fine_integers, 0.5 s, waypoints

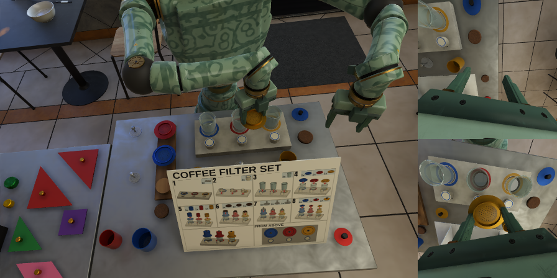R 418 16 171, 0 -1 -100, -18 98 -1, 59. L 543 241 196, -1 0 -100, 47 88 -1, 72. Base. Camera 867 -176 838, -52 5 -85, 24 97 -9
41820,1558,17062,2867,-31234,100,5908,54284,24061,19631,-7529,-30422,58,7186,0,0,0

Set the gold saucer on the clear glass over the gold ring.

39907,8688,16250,2879,-31284,-37,5120,54276,24055,19664,-7536,-30426,60,7186,1,2,2
